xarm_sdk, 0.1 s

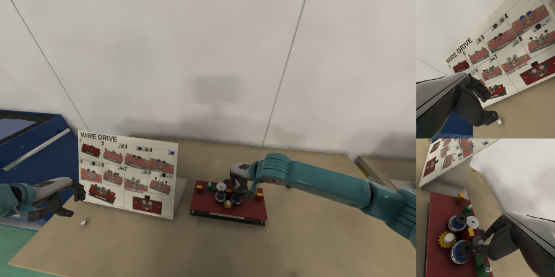R 461 -158 100, 0 0 -100, 90 43 0, 3, tips 15 34 124, 16 60 125, 6 44 71. L 408 371 165, 0 1 -100, -100 0 0, 33, tips 16 -23 125, 24 -70 126, 7 -70 126. Base. Camera 131 -9 599, 79 -9 -61, -11 -99 0
right.set_servo_cartesian([461.4, -158.2, 99.6, 179.9, 0.0, 115.5])
right.set_gripper_position(28)
right.move_thumb(15.3, 33.9, 124.5)
right.move_index(15.5, 60.2, 125.4)
right.move_middle(6.3, 43.9, 70.8)
left.set_servo_cartesian([407.8, 370.7, 164.9, 179.8, 0.4, -89.8])
left.set_gripper_position(289)
left.move_thumb(15.5, -22.8, 124.9)
left.move_index(24.0, -70.4, 125.6)
left.move_middle(6.7, -70.5, 125.7)
base.move(0.0, 0.0, 0.0)

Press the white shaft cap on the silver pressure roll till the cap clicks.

right.set_servo_cartesian([461.4, -158.2, 102.6, 179.8, 0.0, 115.5])
right.set_gripper_position(4)
right.move_thumb(16.1, 42.5, 122.4)
right.move_index(16.6, 52.7, 123.4)
right.move_middle(6.3, 43.9, 67.8)
left.set_servo_cartesian([407.8, 370.8, 164.9, 179.8, 0.4, -89.8])
left.set_gripper_position(287)
left.move_thumb(15.4, -22.7, 124.9)
left.move_index(23.9, -69.9, 125.5)
base.move(0.1, 0.1, 0.0)
